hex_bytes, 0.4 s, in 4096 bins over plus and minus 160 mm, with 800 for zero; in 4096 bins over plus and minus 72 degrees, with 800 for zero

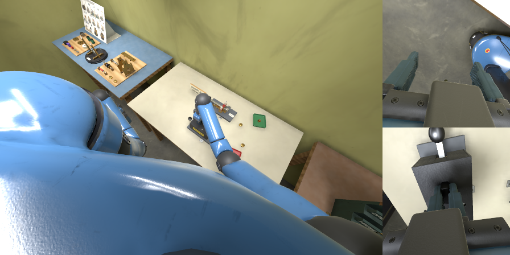R 57 744 399, 0 100 0, 63 0 77, 13. L -451 733 412, 0 100 0, 93 0 -37, 94. Base. Camera 855, 0 90 43, 100 0 0

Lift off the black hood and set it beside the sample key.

8008015A5800800800FFF800800800800800800000800800800
